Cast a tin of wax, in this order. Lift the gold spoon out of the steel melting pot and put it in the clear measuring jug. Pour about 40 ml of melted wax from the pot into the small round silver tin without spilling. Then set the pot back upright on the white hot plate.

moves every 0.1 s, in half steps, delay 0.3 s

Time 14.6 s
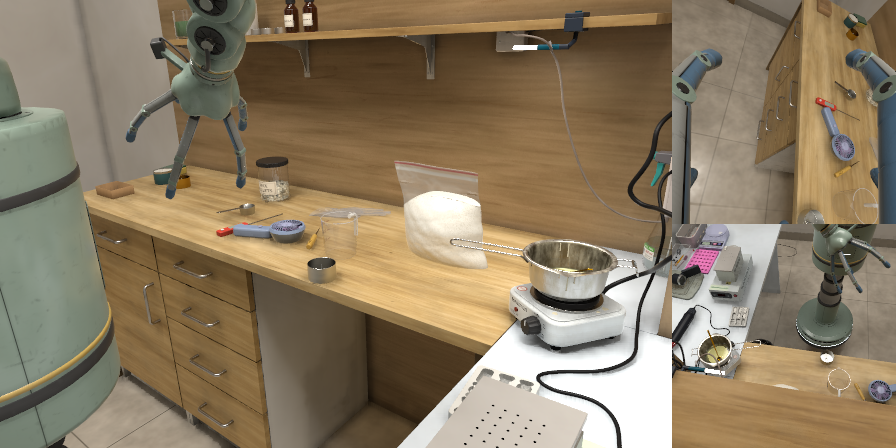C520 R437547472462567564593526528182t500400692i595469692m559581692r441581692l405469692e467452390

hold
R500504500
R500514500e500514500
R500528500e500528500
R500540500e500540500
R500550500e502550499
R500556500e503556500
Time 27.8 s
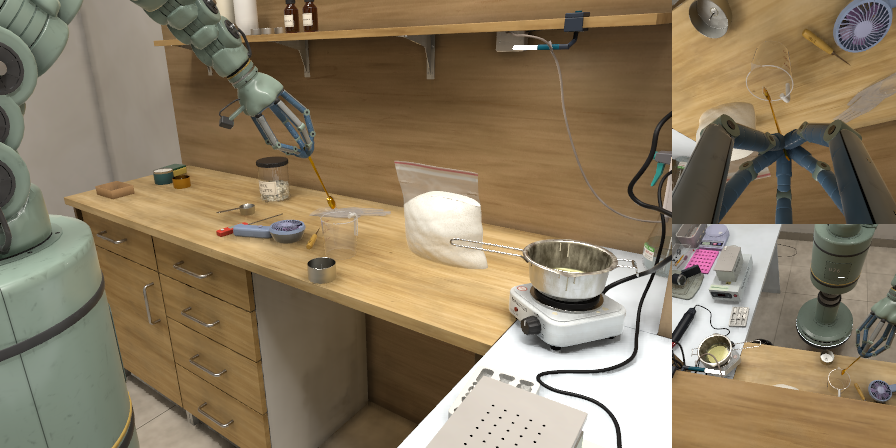C520 R480564531553582523537454581002t500494690i505498691m504506692r495507690l496499690e416473474

R500506500r515483490l520509489
R502520499r514483490l520509489
R502540499r515483490l520509489
R504564499r515483489l520509489
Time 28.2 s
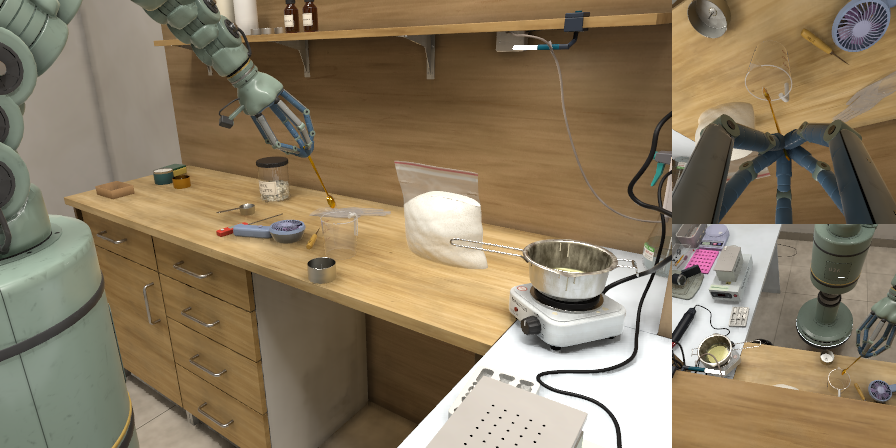C520 R481565531553582523537454581002t500494690i505498691m504506692r495507690l496499690e416473474

R504578499r515483489l520509489
R503584498r515483489l520509489
R503574498r515483489l520509489
R503554500r515483489l520509489
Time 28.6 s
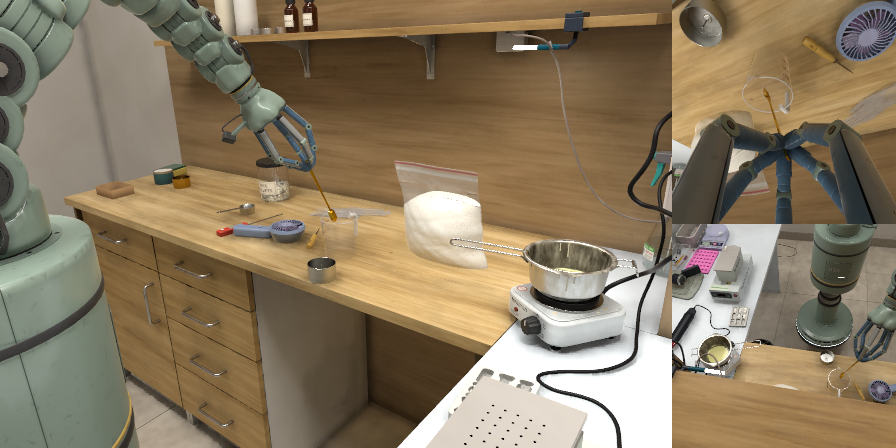C520 R481576531553582523537454581002t500494690i505498691m504506692r495507690l496499690e417481477

R503538500r515483489l520509489
R503530500r515483489l520509489
R503522500r515483489l520509489
Rr515484489l520509489
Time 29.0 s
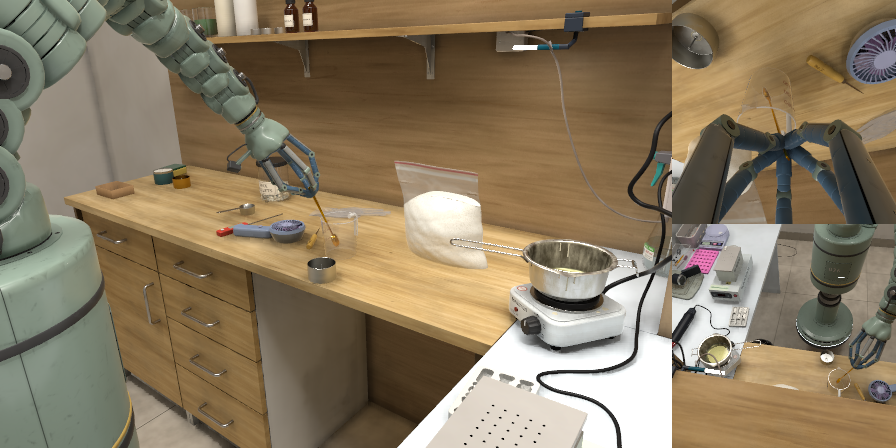C520 R482590531553582523537454581002t500494690i505498691m504506692r495507690l496499690e419490479

Rr515484489l520509489
R500500500r515484490l520509489
Rr515484490l520510489
Rt500510496i481506491m487482490r513486492l517508491
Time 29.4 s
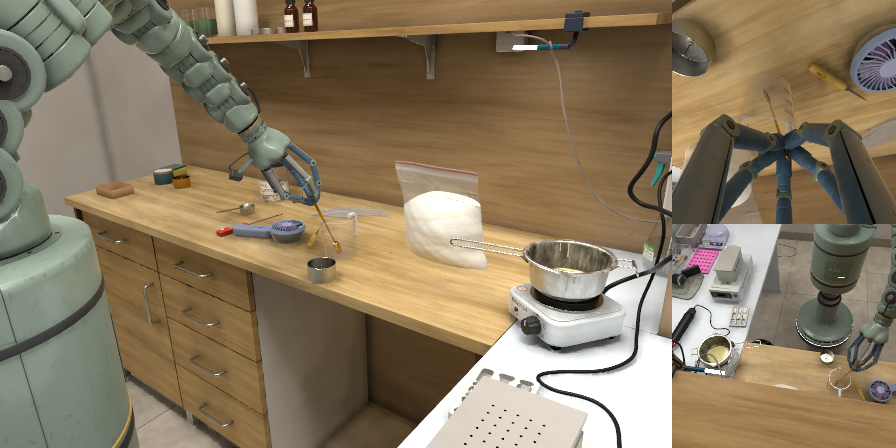C520 R482592531553582523537454581002t500494690i505498691m504506692r495507690l496499690e420493479

Rt500504498i492503497m495492496r505494497l507503497
Rt500499500i501500500m500501500r500501500l499500500
Rt500499500
Rt500499500i501500500m501501500r499501500l499500500
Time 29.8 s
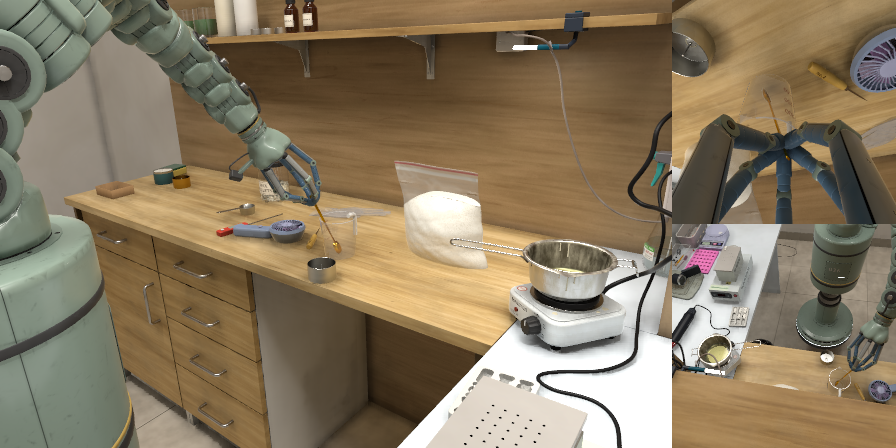C520 R482592531553582523537454581003t500493690i506498691m505506692r495507691l495498691e420493479

Rt500498499i501500499m501501499r499501499l498499499
Rt500496500i504499500m502503500r498503500l496499500
Rt500493501i507498500m504506500r497504500l492497501
Ri507498500m504505500r498503501l492498501
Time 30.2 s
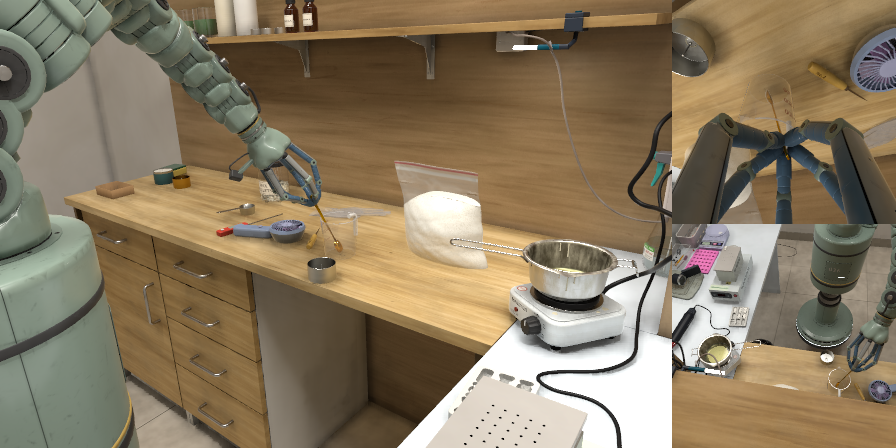C520 R482592531553582523537454581008t500491690i508497692m506508692r493509691l493498690e420493479

Rt500496501
R500498500t500498501r499501501
R493488497t500493500i506498500m504505499r496505500l493498500
R487476495t500488500i511496500m507509500r493510500l488496500
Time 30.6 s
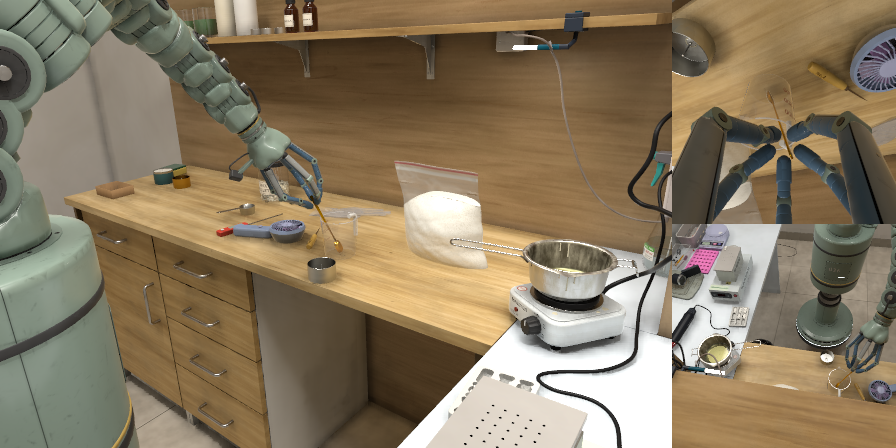C520 R482592531553582523537454581020t500484691i516495691m510514692r490513691l485495691e420493479

R483462493t500485500i515495500m509512500r491513500l485495500
R485454493
R489458495t500495500
R493468497
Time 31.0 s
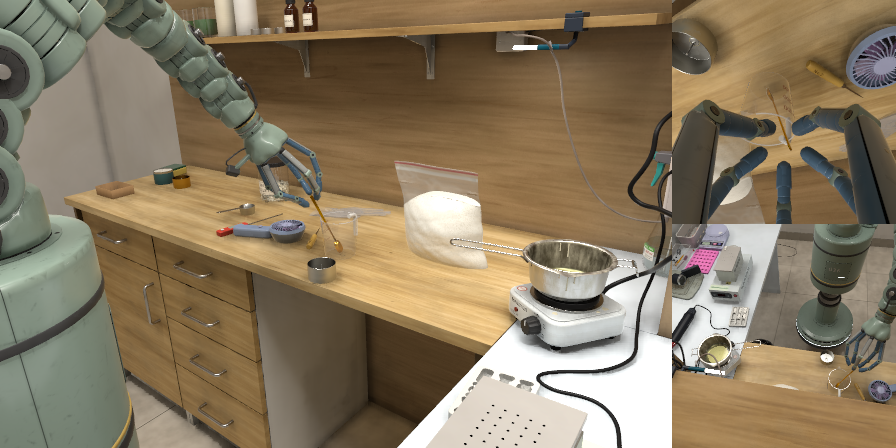C520 R480586530552582524536453581049t500469691i529491691m518525692r482525692l470490691e417488478

R496484498
hold
hold
hold
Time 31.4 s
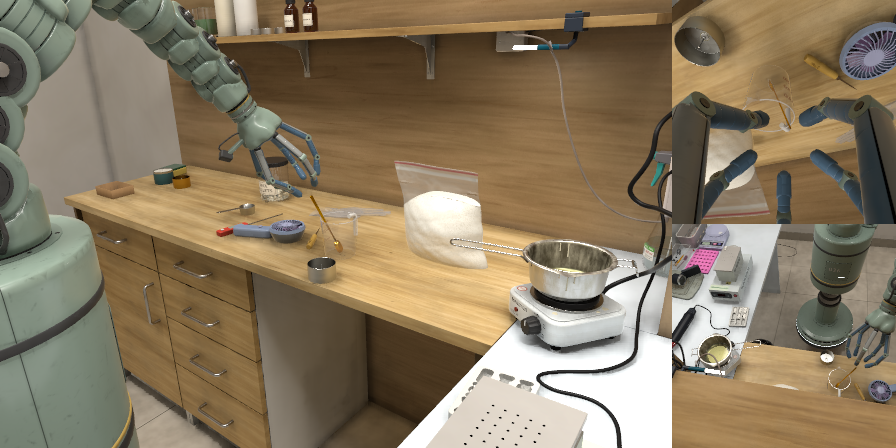C520 R478580529553582524536453581055t500466691i532489691m520527692r480527692l468489691e414482477

hold
R517498486498500501500t500495500i504499500m503504500r497504500l496499500
R537494469t500490500i510497500m506508500r494508500l490497500
R559492451500498503500t500485500i514495500m509512500r491512500l486495500
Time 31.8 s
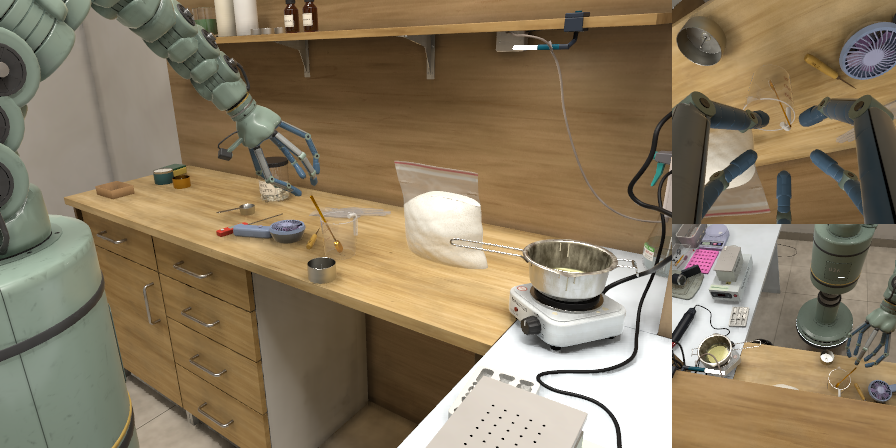C520 R478580529553582523537453581055t500466691i532489691m520527692r480527692l468489691e414483477

R572490439500496503500t500484500i516495500m510513500r490513500l484495500
R589488428498496501500t500484500i516495500m510514500r490514500l484495500
R597484422498496501500t500484500i516495500m510514500r490514500l484495500
R599486418497494502500t500484500i516495500m510514500r490514500l484495500
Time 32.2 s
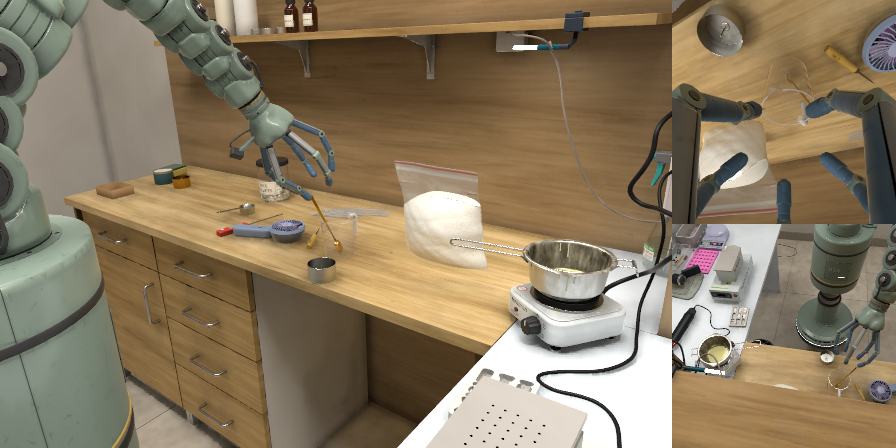C520 R489579520551583524536455582087t500450691i547485691m529540692r471540692l453485691e424478472

R599490415497496502500t500484500i516495500m510514500r490513500l484495500
R599492418498496504500t500482500i516495500m510513500r490513500l484495500
R599492418500496503500t500485500i513496500m508511500r492511500l486496500
R599494415498496501500t500490500
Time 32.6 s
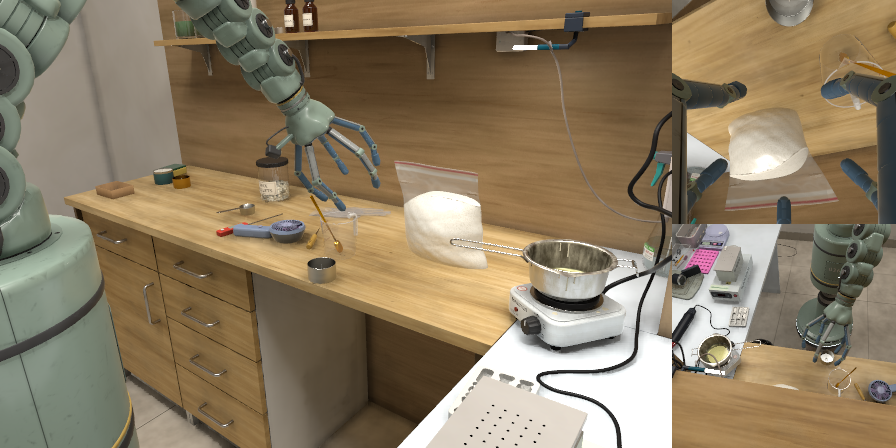C520 R512576501548585524534457584138t500425692i571477692m544561692r456561692l429477692e444473459

R598496416498496501500t500497500
R599498418497496502500t500501500
R602496419498496501500i501500500
R599500418498496501500
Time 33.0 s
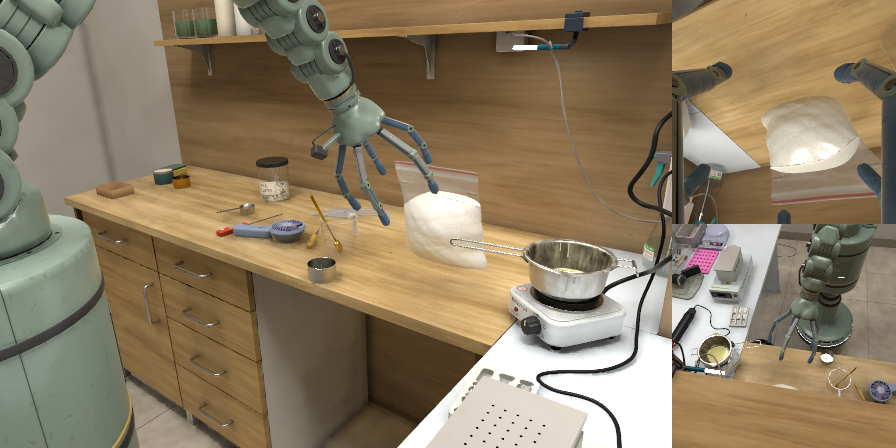C520 R530575485545586525532459585160t500412692i581474692m550569692r450569692l418473692e464473441

R601502417497496500500
R600504420497496500500
R598504421497498500500e555548481
R598502421497498500500e564546477
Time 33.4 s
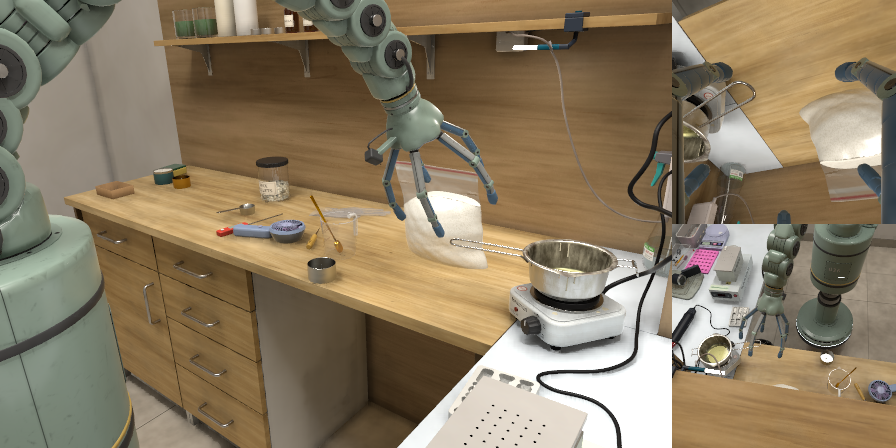C520 R553575465541587526530460587159t500414692i582473692m550569692r450569692l418473692e477481426

R595502423497496500500e570552468
R579504439497496500500e564550462
R564504452e553552465
R548502464502498499500e539558468
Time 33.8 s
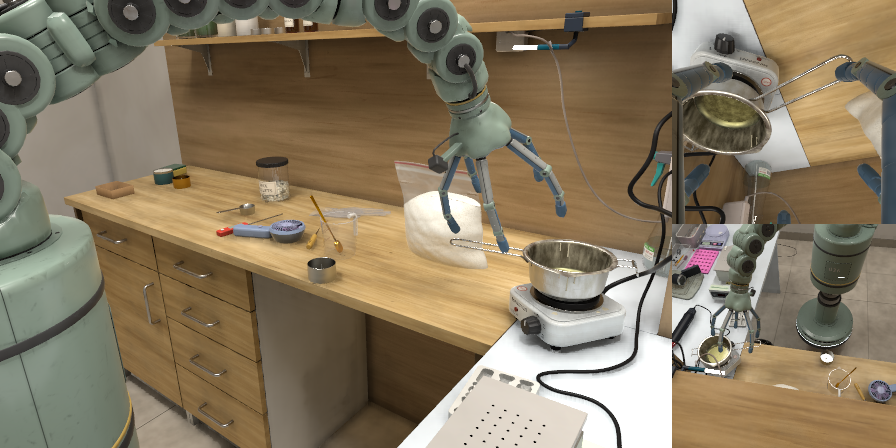C520 R571575450539588526528462588159t500414692i582473692m550569692r450569692l418473692e491492421

R538500474500498497500e532560475
R528502480e528558470
R514502492502500499500e517540478
Re506514491
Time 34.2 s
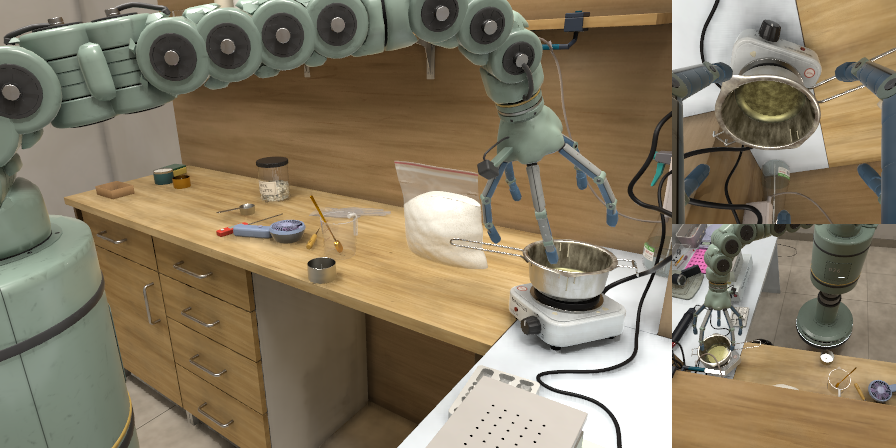C520 R582576441538589525527464589159t500414692i582473692m550569692r450569692l418473692e500505414

R502498503
hold
hold
R501500502
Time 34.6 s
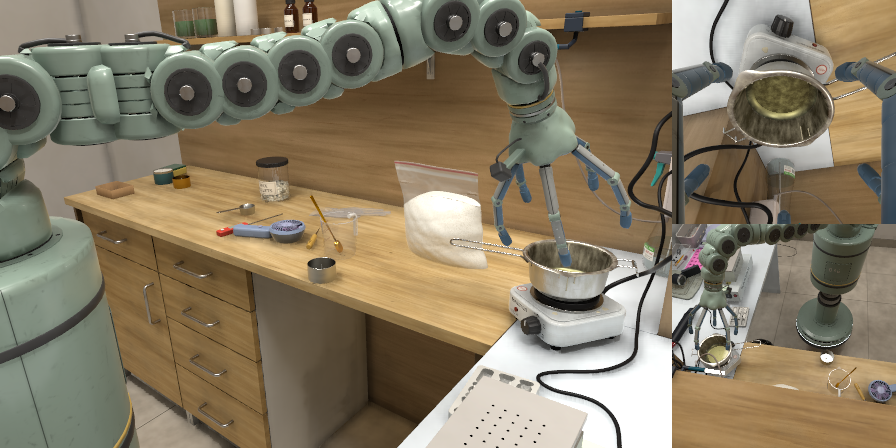C520 R583576440538589526526463589159t500414692i582473692m550569692r450569692l418473692e502510411

R503502500
R506516501502500499500e503496498
R509534506503498498500e501500494
R511550502e503512493
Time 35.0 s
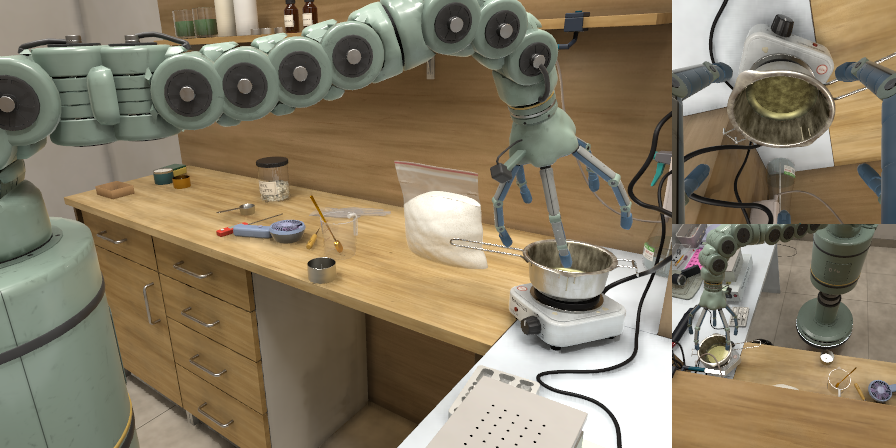C520 R584577440538589526527463589159t500414692i582473692m550569692r450569692l418473692e503511411

R507562500500500497500e503520498
R504564502
R500564500
R503544500
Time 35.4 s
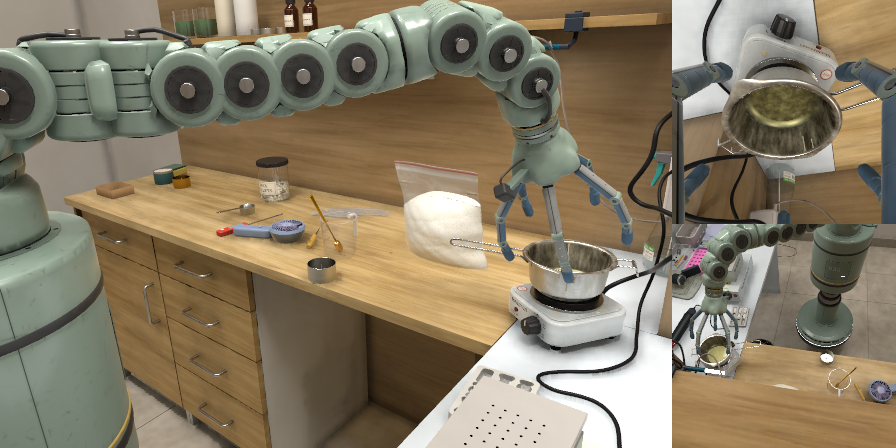C520 R585588441539588527525462589159t500414692i582473692m550569692r450569692l418473692e503514410

R500538500
R500520500
hold
hold
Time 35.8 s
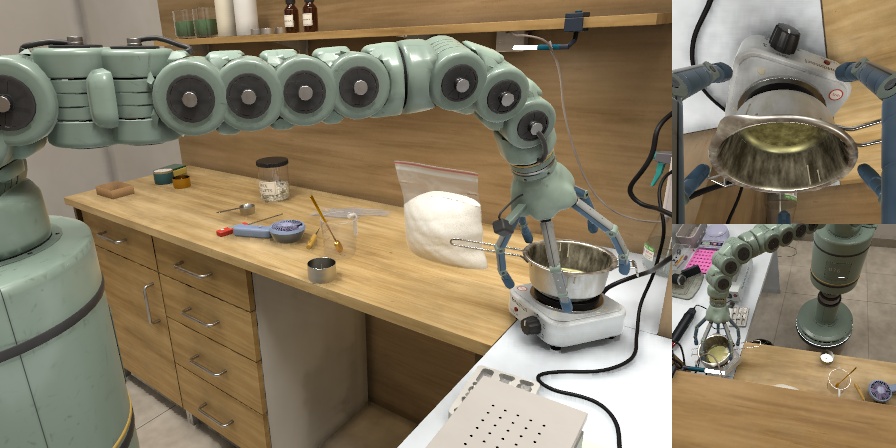C520 R586597440540588527525461589159t500414692i582473692m550569692r450569692l418473692e504520410

hold
Rt500505500i496501500m498497500r502497500l504501500
Rt500511500i491503500m495493500r505493500l509503500
Rt500511500i489503500m494492500r506492500l511503500
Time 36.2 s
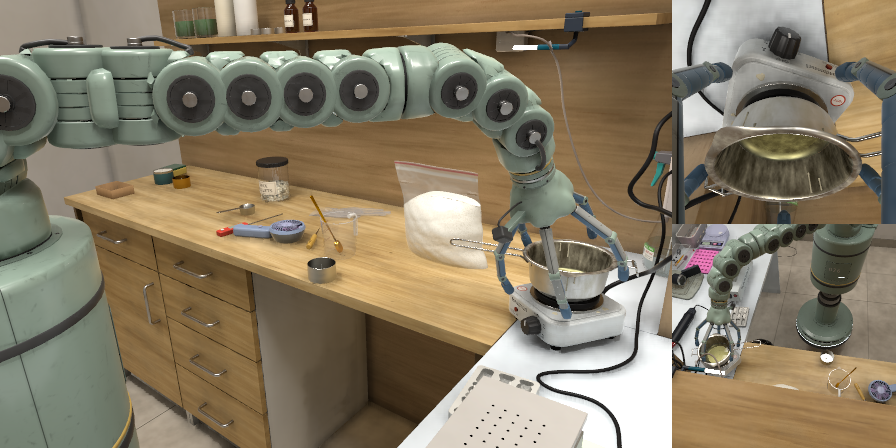C520 R586598440540588527525461589159t500414692i582473692m550569692r450569692l418473692e504520410

Rt500508500i489503500m494492500r506492500l511503500
Rt500504500i496501500m495493500r505493500l504501500
Rt500504500i496501500m501501500r502497500l498499500
Rt500501500i499500500m500500499r499501500l501500500
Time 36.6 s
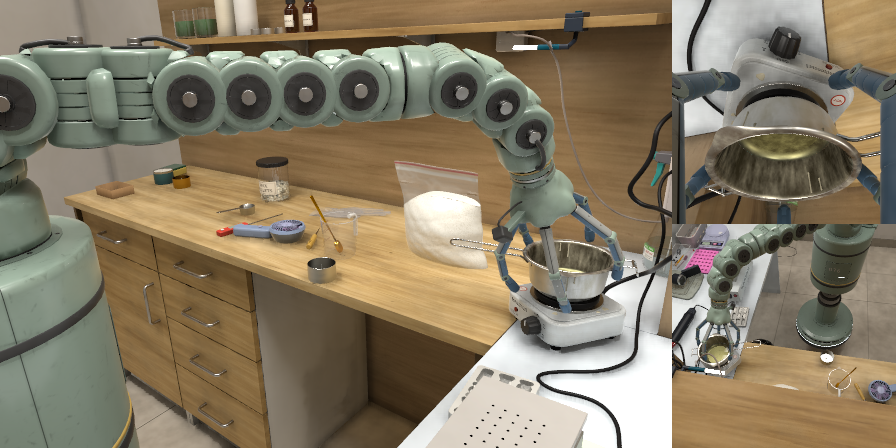C520 R586598440540588527525461589135t500427692i569478692m544561692r457559692l429477691e504520410

Rt500498500i493502500m496494500r503496500l509503500
Rt500503501i486504500m490487501r508489500l517506501
Rt500510501i480507500m486481501r513482500l524508501
Rm486481501
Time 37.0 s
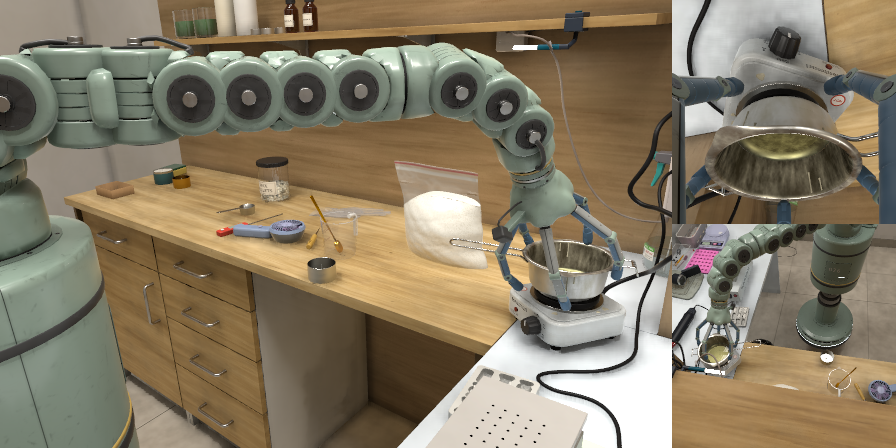C520 R586598440540588527525461589131t500428692i563479692m544560691r460555692l430477691e504520410

Rt500497499i512496500m497496500r493509499l504501500
R497500500t500494499i519494500
R494504499i516495499
R489506498i503499499
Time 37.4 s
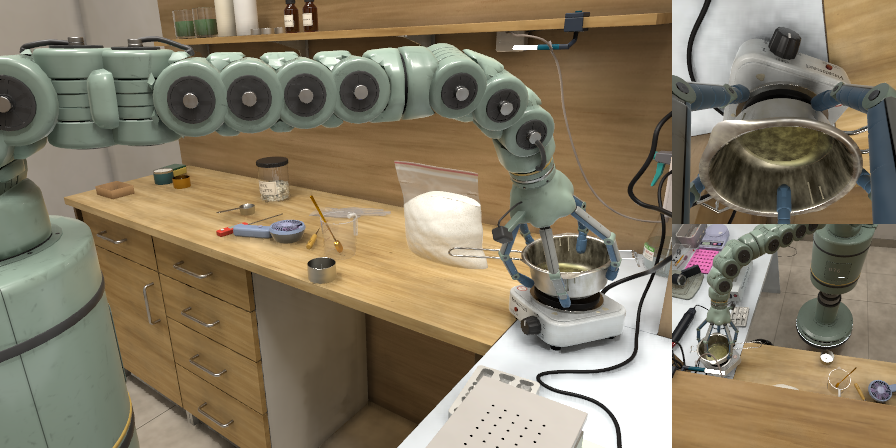C520 R586598440540588527525461589111t500435692i552483692m539554692r468544692l436479692e504520410

R479508495r497504500
R473508492r499502500
R469504490
R471500494l502501500
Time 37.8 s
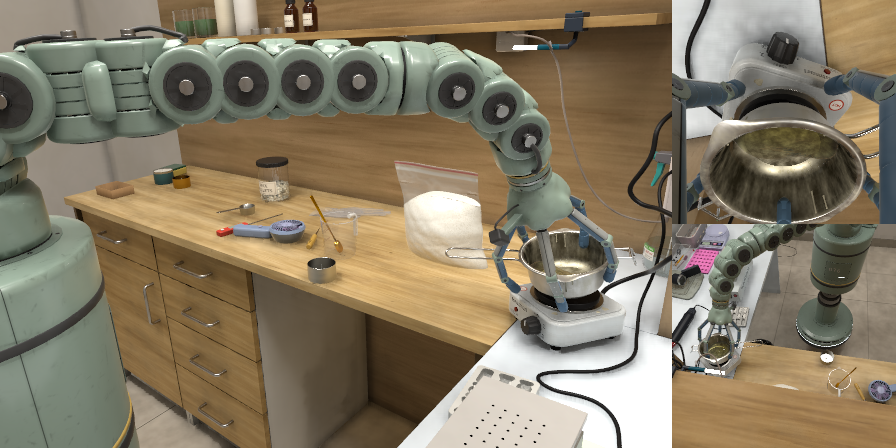C520 R584599440540588527525461589125t500431692i566478691m541556691r460555691l434478691e503515410

R479498495
R488498496l503501500
R492500496
R496498498m498498500l503501500
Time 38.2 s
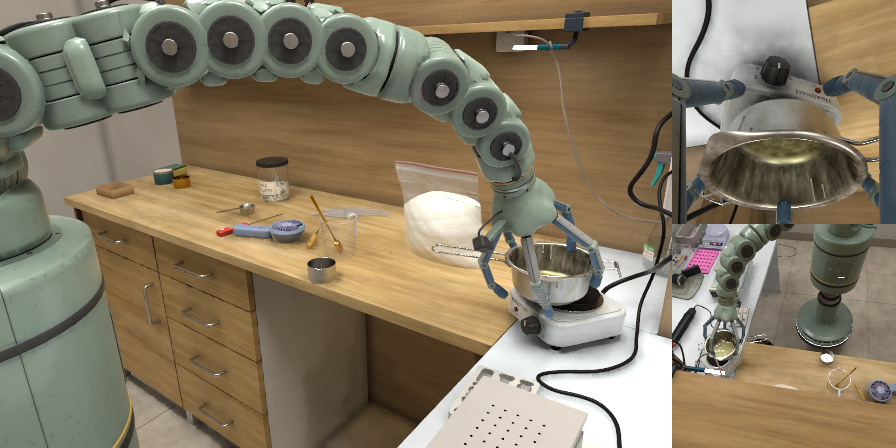C520 R578600439540587527525461589126t500431692i566479691m541557691r460556691l433478691e500507409

Rl503501500
hold
Rm498497500
Rl503501500
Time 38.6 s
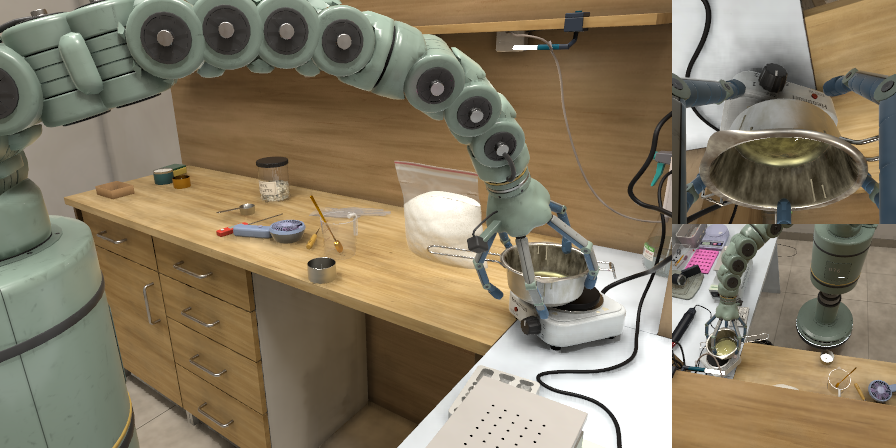C520 R577600438540588527525461589126t500431692i566479691m541557691r460556691l434479691e500507408

Rt500499499i501500500m499498500l502501500
R500496500t500497500i503499501m500500501r497503501l500500501
R503492500t500499500i501500500m499499500r498502500l501500500
R503488500t500495500i505499500m503503500r495507500l496499500
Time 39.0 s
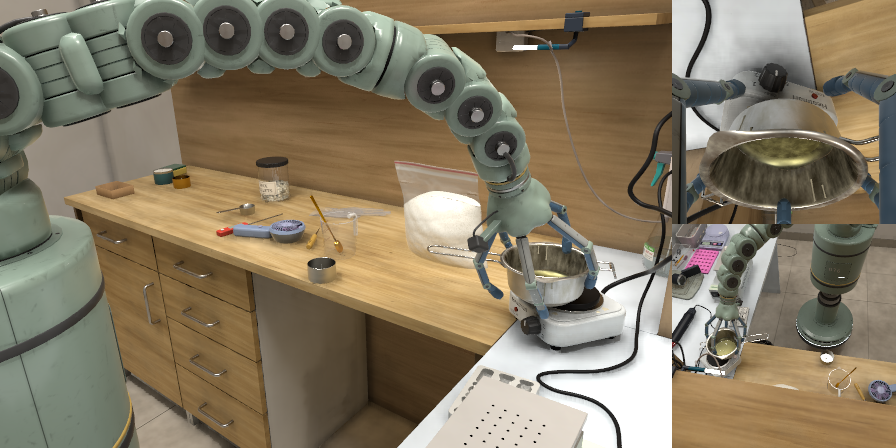C520 R577600438540588527525461589126t500430691i567478691m541556691r460556691l434478691e500507409

R500488500t500499500i500500499m500501500r497504500l500500501
R498490501t500495500i505498500m503505501r494509500l495498501
R500494500t500497500i500500501m501501500r498503499l499500500
R501488502t500495500i505498500m503505500r496505499l494498499
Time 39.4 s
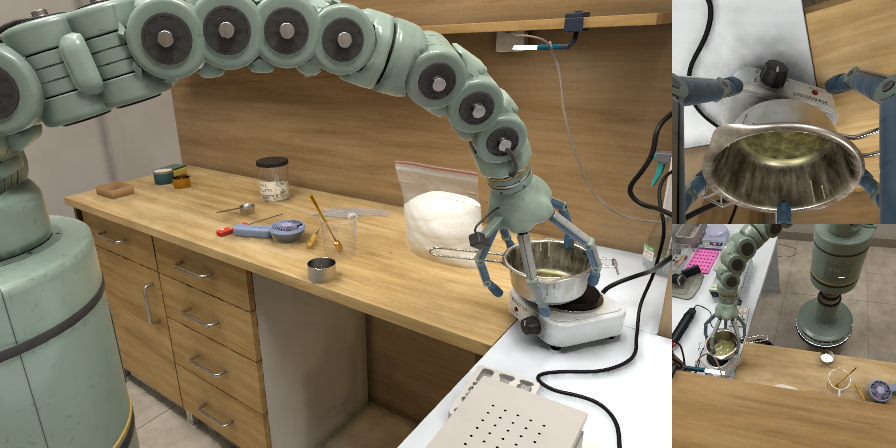C520 R577598438540588527525461589135t500427691i569477691m544560691r456560692l429477692e499506409

R500478500497500500500t500491500i509497500m505507500r496506500l489497499
R502476506487502502500t500487500i514495499m508511499r493509500l483495499
R506480513475504506500t500486500i515495499m509512499r492511500l483495499
R508486514470504506500t500493501i511496500m506509500l491497500
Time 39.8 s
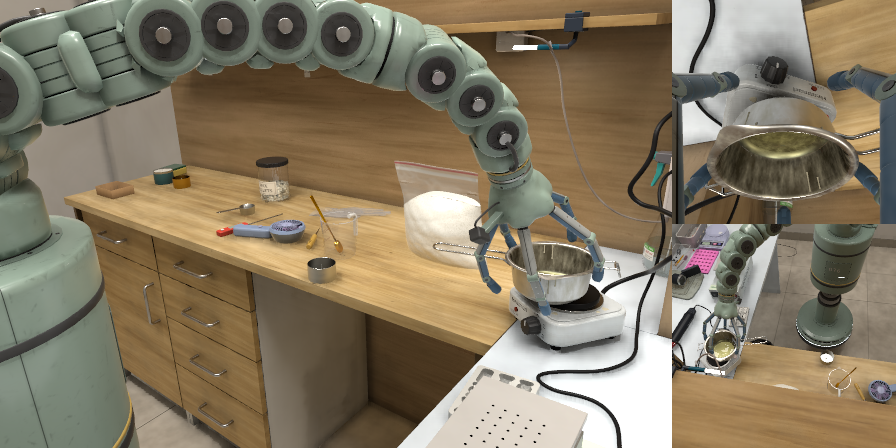C520 R577594438540588525525463589155t500417692i579474692m549568692r450569691l419474691e499504409

R508490511472504502500t500494500r497504500l499500501
R506492508478504501500
R505496507484502502500
R503500500491502501500
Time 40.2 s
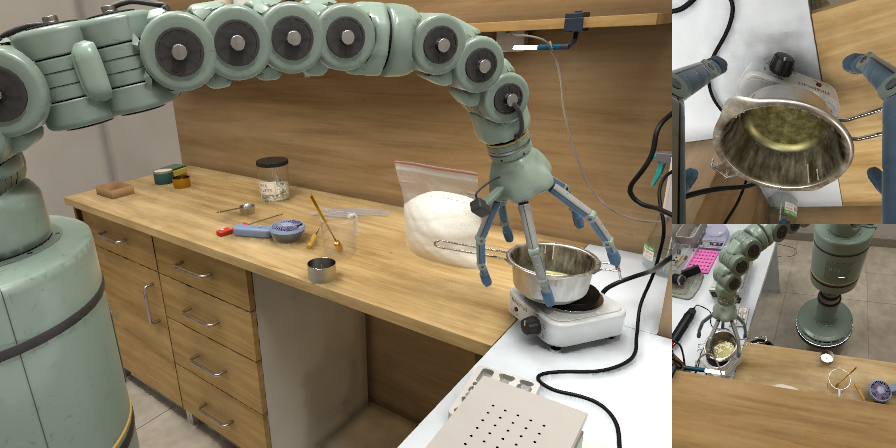C520 R579591440537592507529481594180t500404692i592470691m557579691r443578691l407470691e500508420

hold
R500500500
hold
hold
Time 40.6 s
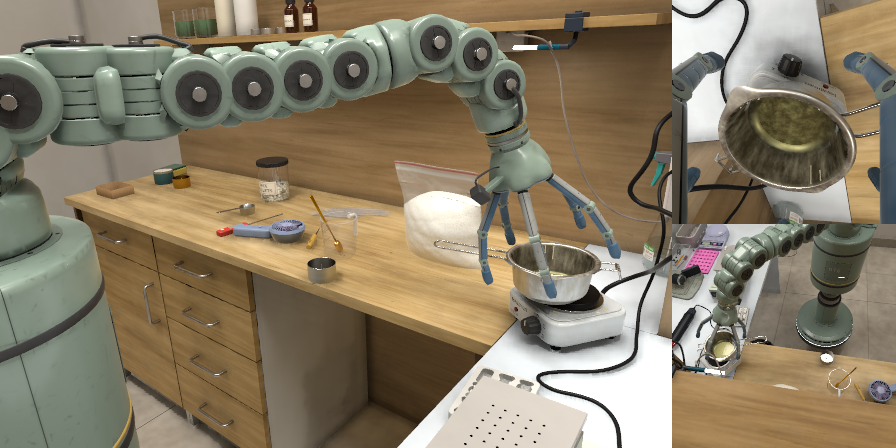C520 R579591440537593502530487594181t500403691i592470692m557578692r443578691l408470692e500515424

R506520501504504499500
R513538501509506499500
R510548500
R506538501503502498500
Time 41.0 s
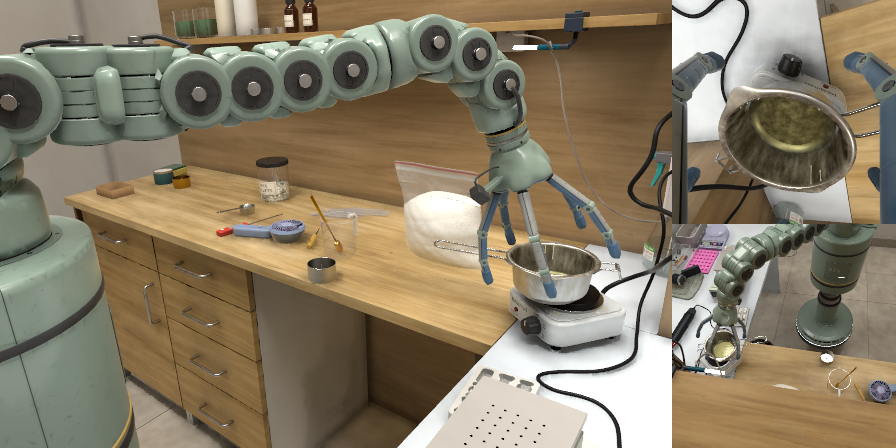C520 R580593440537593503532485594181t500403691i592470692m557578692r443578691l408470692e500517424

R502520503
R503504500
hold
hold
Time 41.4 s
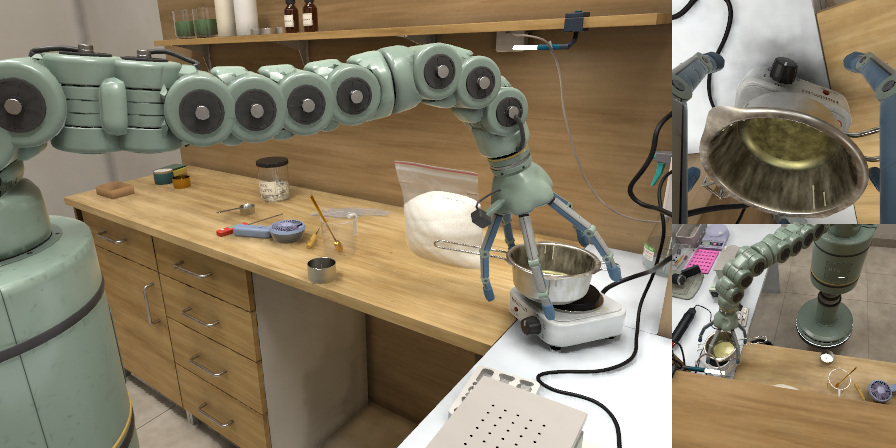C520 R581600440538593504533482593181t500403691i592470692m557578692r443578691l408470692e501523423

hold
Rt500506500i495502500m497496500r504495500l505502500
Rt500512500i489503500m494491500r507491500l510503500
Rt500511500i489504500m493491500r507490500l511503500
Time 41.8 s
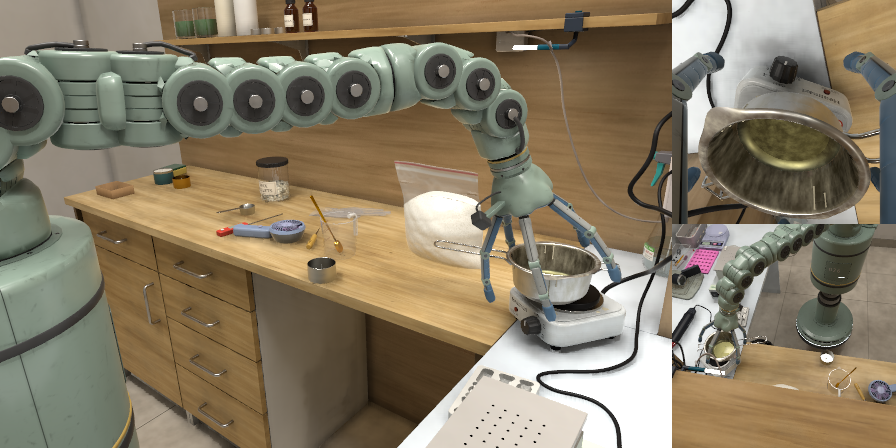C520 R581600440538592504533482593181t500403691i592470692m557578692r443578691l408470692e501521423

Rt500507500i489503500m494491500r507490500l510503500
Rt500505500i489503500m494491500r507490500l510503500
Rt500505500i489503500m494491500r500501500l511503500
Rt500506500i489503500m494491500l510503500
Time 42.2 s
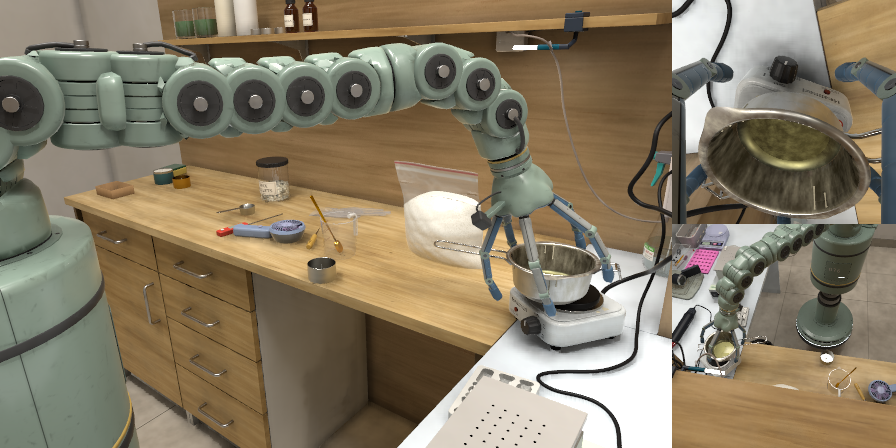C520 R581600440538592504533482593151t500417692i577475692m548566692r452565691l423475692e501521423

Rt500508500i489504500m493491500l502500500
Rt500508500i489504500m493491500l497499500
Rt500509500i490503500m493491500
Rt500508500i496501500m497496500
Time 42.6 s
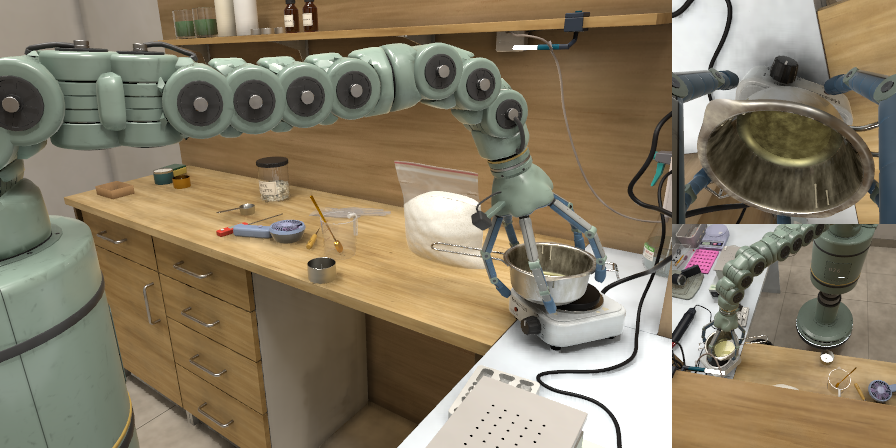C520 R581600440538592504533482593138t500425692i564479692m540555692r451567691l431478692e501521423

Rt500507500i501500500m501501500
Rt500499500i492503499m495493499r505493501l510503501
Rt500506500i479507498m486481498r514481502l524508501
Rt500517499i468511495m478470494r521471501l534511499
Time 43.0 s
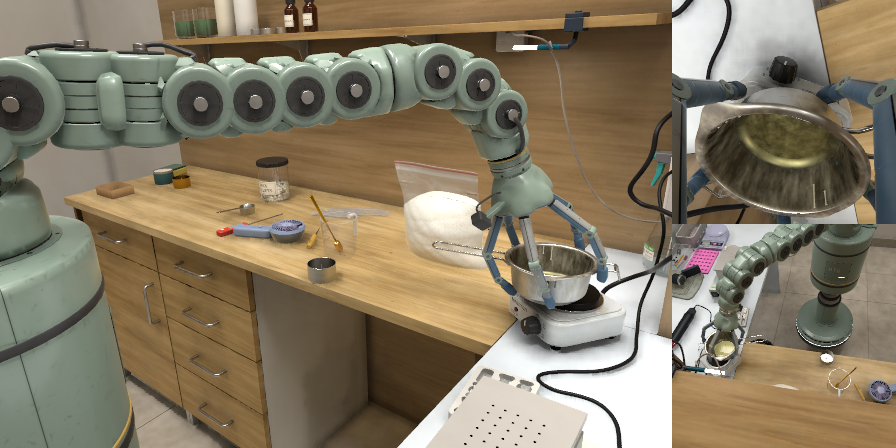C520 R581600440538592504533482593127t500435692i558481692m537550692r451567691l427476692e501521423

Rt500519499i467511495m478470494l534511499
Rt500524498i464512493m479471494r520473498l532510497
Rt500524498i464512492m478470493r518475497l531510497
Rt500526498i463512492m478469493r519474497l532510497
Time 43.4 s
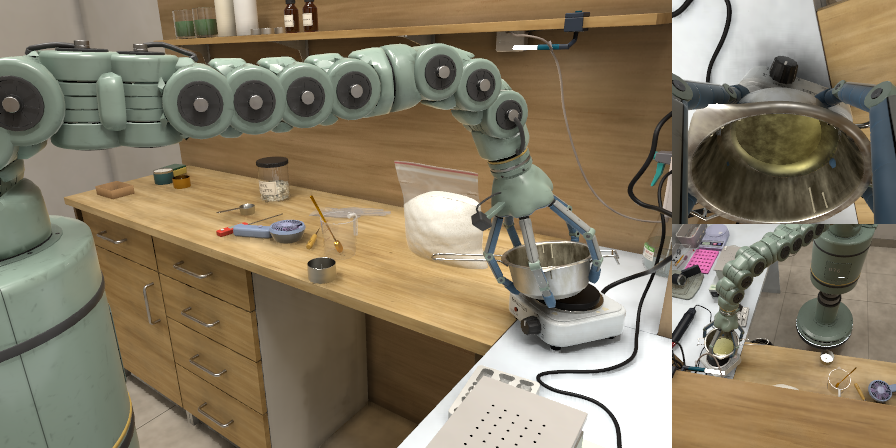C520 R581600440538592504533482593108t500438691i551484691m531543691r461553693l440481691e501521423

Rt500527497i462512491m477468492r519474497l533511496
hold
Rt500526497i464512492m477469493r516478498
R500496500t500524498i467511493m479471494r514481499l528509497
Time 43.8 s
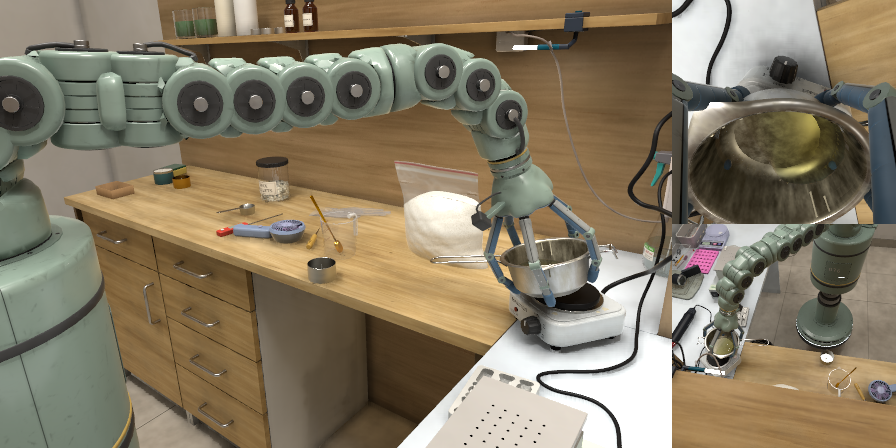C520 R581600440538592504533482593103t500439691i549484691m531543690r465549691l443481691e501521423

R498488501t500522498i469510494m481473495r512483499l525508497
R496478501t500520499i471509495m482475496r511485500l523508498
R492466499i472509495m482476496r510486500l522507498
R490462497t500519499i473509495m483476496
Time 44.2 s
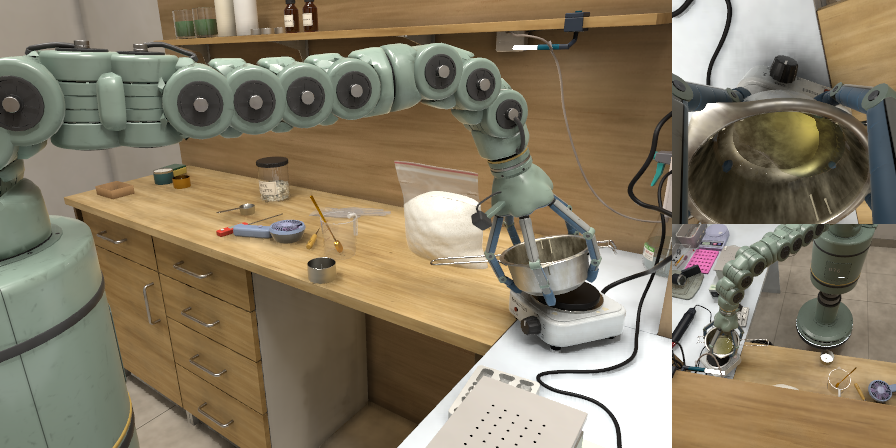C520 R581599440538592504533482593104t500439691i549484691m531543690r465549690l443481691e501520423

R493464497r510486500
R494478499
R497484500
R497490500
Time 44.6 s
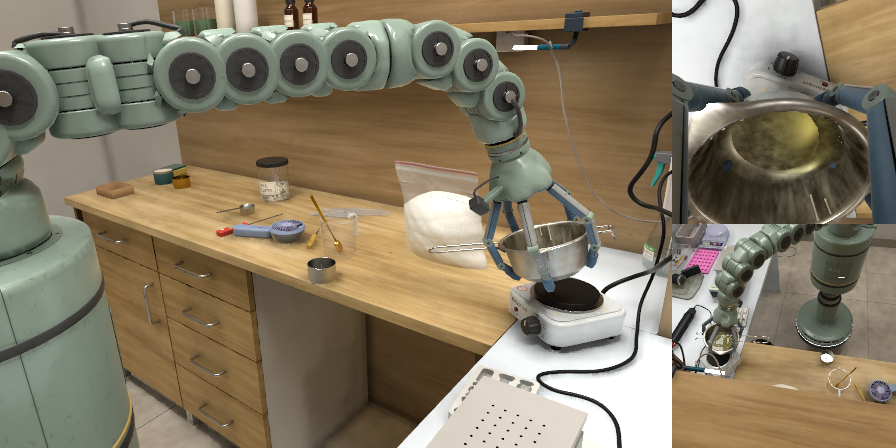C520 R579592440538592504533482593104t500439691i549484692m531543690r464549690l442481691e500511423

hold
R500498500
hold
hold
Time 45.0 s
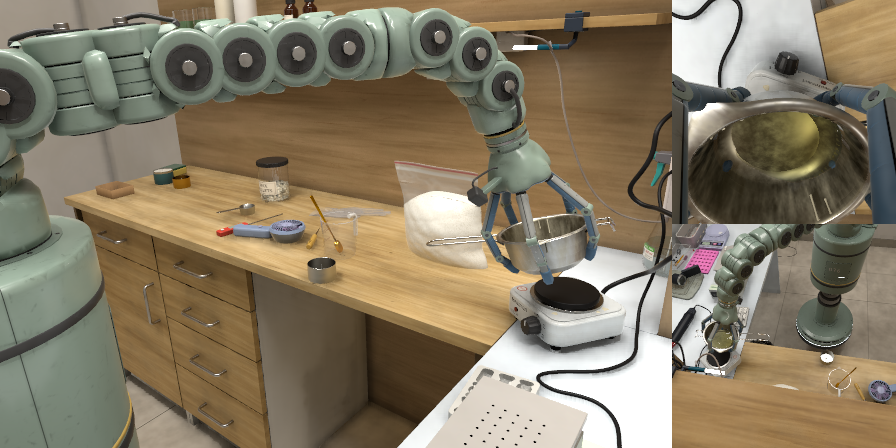C520 R579591440538592504533482593104t500439691i549484692m531543690r464549690l442481691e499509423

hold
hold
hold
hold
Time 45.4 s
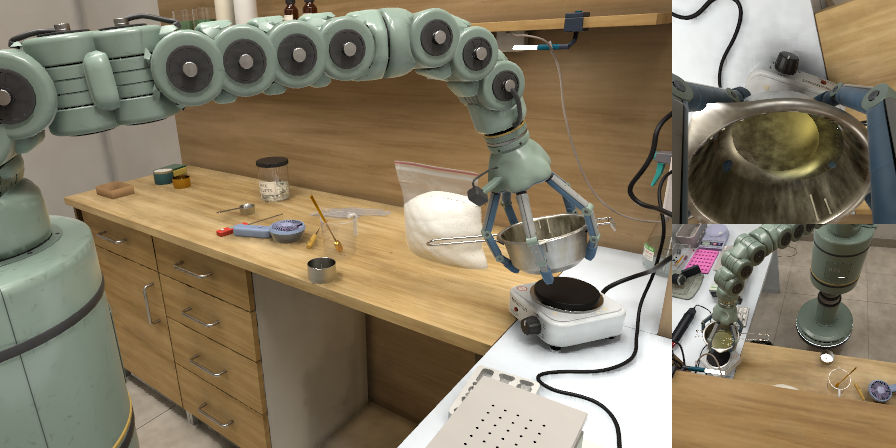C520 R579590440538592504533482593104t500439691i549484692m531543690r464549690l442481691e499509423

hold
hold
hold
R492498506498496501500
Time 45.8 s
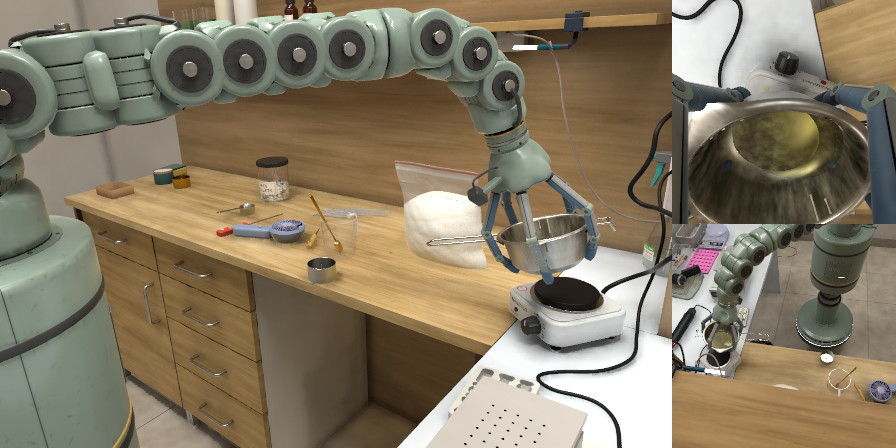C520 R579591440538592504533482593104t500439691i549484692m531543690r464549690l442481691e499509423

R482498513496492501500
R471498518492486503500
R462498522490482502500
R456496528488478504500
